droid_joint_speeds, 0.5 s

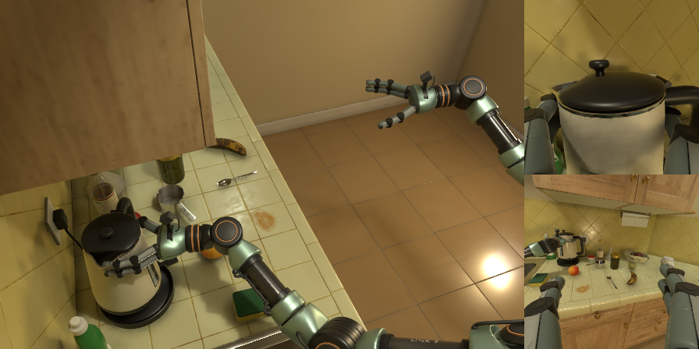R joints 70 -14 44 66 -67 21, 743 125 296, 30 95 -12, 95 -28 13, 126, tips 0 -75 146, 12 74 147, -12 74 147. L joints 40 45 59 136 54 -25, 583 831 212, 25 97 0, 96 -25 -10, 118, tips 0 69 146, 12 -65 146, -12 -65 147. Torso joints 669. Camera -16 715 948, 67 -24 -71, -33 -94 0

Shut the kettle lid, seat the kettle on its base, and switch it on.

[0.00, 0.00, 0.00, 0.00, 0.00, 0.00, 0.00, 0.000, 0.000, 0.000, 0.000, 0.000, 0.000, 0.000, 0.000, 0.000, -0.01, 0.00, 0.00, 0.00, 0.00, 0.00, 0.18, 0.000, 0.000, 0.000, 0.000, 0.000, 0.000, 0.000, 0.000, 0.000, 0.000]
